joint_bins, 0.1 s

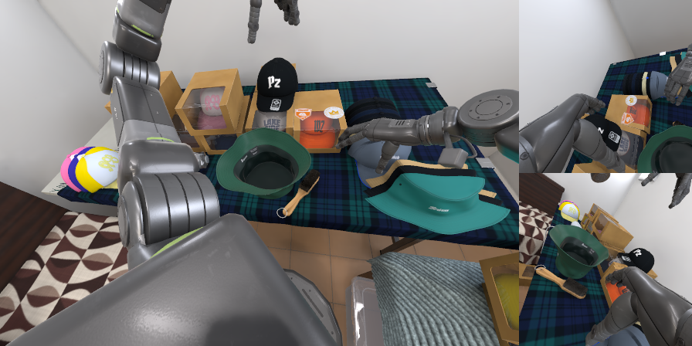R joints 102 0 -102 64 -36 50 120, 476 193 159, -14 22 -97, -22 94 25, 96, tips 15 -12 123, 21 106 124, 4 106 125, -13 107 122, -28 104 102. L joints 149 81 -94 102 94 -99 21, 409 446 419, 0 0 -100, -100 0 0, 96, tips 15 12 123, 21 -106 124, 4 -106 125, -13 -107 122, -28 -104 102. Torso joints 182. Camera 118 67 554, 25 53 -81, 80 -58 -13

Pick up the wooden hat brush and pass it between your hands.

123 126 125 129 127 122 131 255 128 128 128 128 128 128 128 128 128 128 128 128 128 128 128 128 128 128 128 128 128 128 255 128 128 128 128 128 128 128 128 128 128 128 128 128 128 128 128
